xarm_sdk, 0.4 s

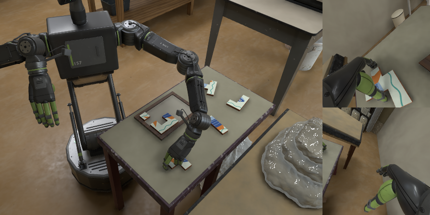R 448 -156 315, 0 0 -100, 100 0 0, 96, tips 15 -12 123, 21 106 124, 4 106 125, -13 107 122, -28 104 102. L 587 264 15, 0 0 -100, -36 93 1, 93, tips 15 7 124, 24 -100 126, 6 -101 125, -10 -40 66, -22 -39 59. Base. Camera 1179 -30 1006, -66 24 -71, 32 95 3
right.set_servo_cartesian([448.0, -156.5, 315.4, -179.9, 0.1, 89.9])
right.set_gripper_position(850)
right.move_thumb(15.0, -12.0, 123.1)
right.move_index(21.1, 105.7, 124.2)
right.move_middle(3.9, 106.3, 125.3)
right.move_ring(-12.5, 106.7, 121.6)
right.move_little(-28.1, 104.4, 102.2)
left.set_servo_cartesian([586.6, 264.1, 15.1, 179.7, -0.1, -159.2])
left.set_gripper_position(824)
left.move_thumb(15.1, 7.3, 124.5)
left.move_index(23.6, -100.4, 125.6)
left.move_middle(6.3, -101.1, 125.4)
left.move_ring(-9.8, -40.2, 66.0)
left.move_little(-21.7, -39.4, 59.3)
base.move(0.0, 0.0, 0.0)

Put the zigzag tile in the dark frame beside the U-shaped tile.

right.set_servo_cartesian([447.9, -156.5, 315.4, -179.9, 0.1, 89.9])
left.set_servo_cartesian([586.6, 264.2, 15.3, 179.7, -0.1, -159.2])
left.set_gripper_position(722)
left.move_thumb(15.2, 1.4, 124.8)
left.move_index(23.5, -94.8, 125.8)
left.move_middle(6.2, -93.5, 125.3)
left.move_ring(-9.8, -40.3, 65.4)
left.move_little(-21.6, -39.4, 59.4)
base.move(0.1, -0.2, 0.0)
